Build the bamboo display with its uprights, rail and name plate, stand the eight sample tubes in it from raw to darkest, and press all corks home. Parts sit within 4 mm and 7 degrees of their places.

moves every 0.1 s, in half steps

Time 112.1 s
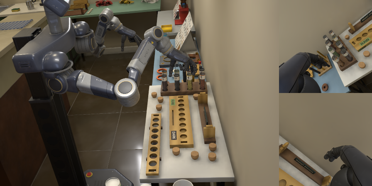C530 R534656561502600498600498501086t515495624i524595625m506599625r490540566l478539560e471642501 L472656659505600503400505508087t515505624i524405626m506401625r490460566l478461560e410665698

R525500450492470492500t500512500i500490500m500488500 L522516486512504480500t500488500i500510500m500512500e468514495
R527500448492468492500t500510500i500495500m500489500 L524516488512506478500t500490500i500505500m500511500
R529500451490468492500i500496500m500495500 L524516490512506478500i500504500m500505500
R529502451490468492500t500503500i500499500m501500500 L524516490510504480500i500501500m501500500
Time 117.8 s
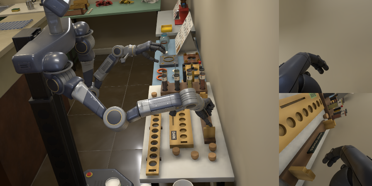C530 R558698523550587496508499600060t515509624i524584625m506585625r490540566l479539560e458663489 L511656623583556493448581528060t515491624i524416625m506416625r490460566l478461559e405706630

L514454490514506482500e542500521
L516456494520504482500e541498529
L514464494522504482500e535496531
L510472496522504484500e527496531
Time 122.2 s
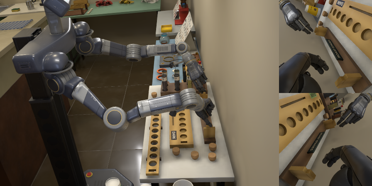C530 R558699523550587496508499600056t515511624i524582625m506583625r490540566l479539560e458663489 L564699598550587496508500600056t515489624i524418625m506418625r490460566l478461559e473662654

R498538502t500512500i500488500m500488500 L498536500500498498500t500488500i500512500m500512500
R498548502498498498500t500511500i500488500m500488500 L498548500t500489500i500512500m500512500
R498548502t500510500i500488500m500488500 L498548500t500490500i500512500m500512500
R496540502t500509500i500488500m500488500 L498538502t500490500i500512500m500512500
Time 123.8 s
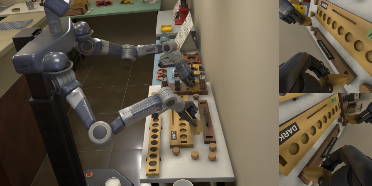C530 R538700521559578479508520598007t515535624i524557625m506557625r490540560l479540554e443673479 L550696606562578512506480598008t515465624i523443625m506443625r490460560l479460554e464666667

R412488494482500492500t501512496i498493498m500494498l500500498e440522473 L415518544516500490500t500492497i499504498m500504498l500500498
R436506495490500498500r500501497l500501498e454522487 L425534541510500494500t500494498i500503499m500503499r500499498
R460526495t501513496l500501498 L439544535t500495499r500499499l500499499
R482538498 L462546521t500492498i500504499r499498499
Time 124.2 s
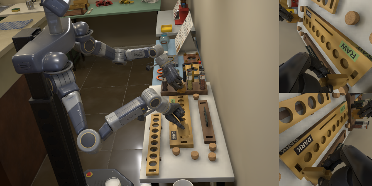C530 R526703520561575474509526596007t515535624i523557626m506557625r490541557l478541552e431678476 L535703615565574517505474597009t515466624i524443625m506443626r490459558l479460552e449675676

R494538500498500500500t500511497i499494498r500501499l500501499 L484540508t501490497i499505498m500505497
R498524498t500509497m500495498 L494522502t501491498i499504499m500504498l500499499
Rt500508498i500495498m500496498r499502499 L498506500t500493498i499503499m500503498r500499499
Ri500496498 Lt500494498m500503499
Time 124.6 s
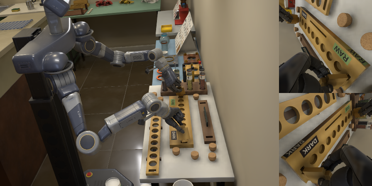C530 R526707520561575473509527596008t515534624i524557625m506557625r490542556l478542551e429681477 L534708615564575517505474597008t515466624i524442625m506442625r490457557l478458551e445678676

Rt500507498m500497498 Lr500500501l500500501
R498498502502500500500i499497499 Lt500495499i500503499m500503499
R498500502506496502500t500508497 L498500500500502502500t500494498l501501502
R498504502508494502500t501511497i499495499m499495498 L498502500t501492498i499504499m499504498l501500501
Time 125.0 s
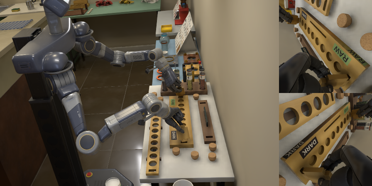C530 R526708520561576477507524597008t515534624i524557625m507557625r490543556l478542551e429681477 L534708615564575516506474596008t515466624i524443625m507442625r490458558l478459553e446678676

R498504500506496500500t501512497i499494498m499494498 L498504500t501493498i499503499r500500499l501500500
R498504500t501513496i499493497m499493497 L498504498
R496504500 L498504500
R496502502t501510497i499495498m500495498 L498502498t500492498i499504499
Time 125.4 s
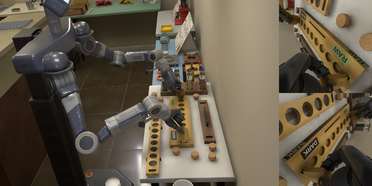C530 R526709520561576479506522597007t515534624i524557625m506557625r490543556l478542551e428682477 L534709615564575516506474596008t515466624i524443625m506443625r490458557l479459552e446678676

R496500506t501509497 L496500496t500491498l500500499
R496500508 L494500494r500499499
R494500502506500500500t500508498i499496499 L492500500494500502500
R492500494514498500500 L494500508486502502500t501494498m500503499
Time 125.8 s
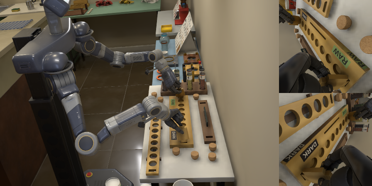C530 R525709521561577482506519598008t515534624i524557625m506557625r490543556l478542551e427682478 L533709614563576514506478597008t515465624i523442626m506442625r490457557l478459551e445679676

R492500488520498500500t501510497i499495498 L496498514480502504500t501496498i500503499m500503499r500501501l500500501
R496498486524500502500 L498498516478500506500t501497499i500502499m500502499r500501502l501500502e486504506
R502502484524500508500t501508498i499496499m500496499 L504502516480500514500t500497499r500501503l501501503
R508504484522500514500t501507498m500496498 L510504514482502520500t500494498i499503499m500503499
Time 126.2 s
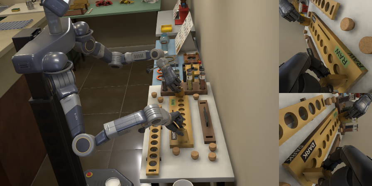C530 R525710518557582496505502600008t515534624i523557625m506557626r490543556l478542551e425684478 L533710617557582501508494599009t515467624i524443625m506443625r490458559l479459554e442680677

R510508488516500518500 L514508508486502520500t501489497i499505499m500504499r500501500l500501500
R510510494510500516500t501506498 L512510504492500516500t501487496i499506498m500505498r500500498l500499498
R506506496504500508500t500505499i500497499m500497499r500500501
Ri500498499m500498499l501500501 L498500502500500502500t501490497r500499498
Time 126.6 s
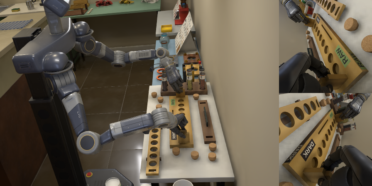C530 R527712517550587501505496600008t515533624i523556625m506557625r490542556l478542551e430681478 L535712618549587496509500600008t515465624i524443625m506443625r490458558l478459552e446678675

Rt501507498 Lt501491497i499505498r500499498l500499499
R498500500t501506498 Lm500504498
Rt501504499 Lt501493498i499503499m500503499
Rt500501500i500499500m500499500 Lt500498500i500501500m500501500r500500501
R498498500t500499500i500501500m500501500 L498498500t500501500i500499500m500499500l500501501
Rt500498500i500502500m500502500 Lt500502500i500498500m500498500
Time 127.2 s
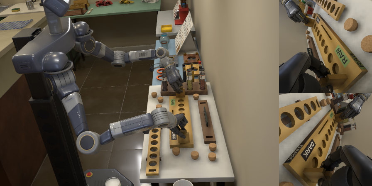C530 R527712517550587501505496600010t514532624i524558625m507558626r490542557l479542552e430681478 L535712618549587496509500600010t515467624i524442626m506442625r490457557l478459552e446678675

R498498500t500496500i500504500m500503500 Lt500503500i500497500m500496500
R498496500t500495500i500505500m500504500 L498496500t500504500i500495500m500495500
R498490500t500489500i500513500m500513500r500498503l500498502 L498490500t500511500i500487500m500487500r500500502l501501502
R498468500t500482500i500519500m500520500r500498504l500499503e508484488 L498468500t500519500i500480500m500481500r500502506l501502503
